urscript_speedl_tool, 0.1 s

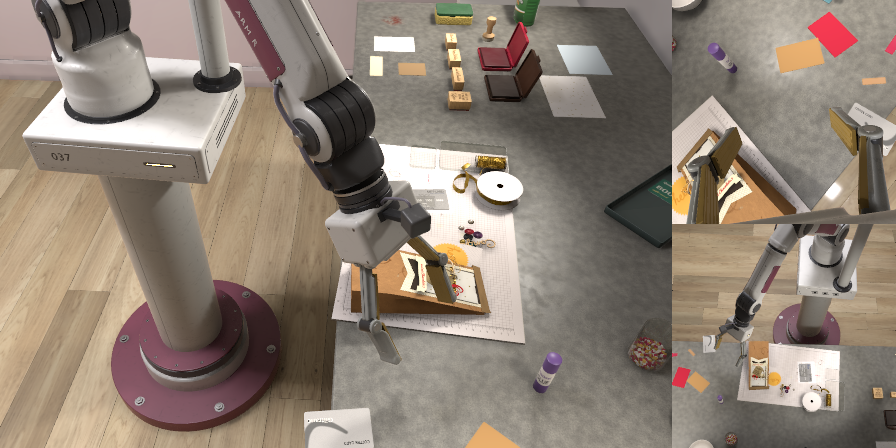R 104 590 410, 39 86 -34, -66 0 -75, 108. Camera 1444, 0 71 70, 100 0 0

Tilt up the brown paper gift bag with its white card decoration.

speedl(in_tool([0.035, -0.236, 0.070, 0.31, -0.49, -0.94]), a=5)
rq_move(63)
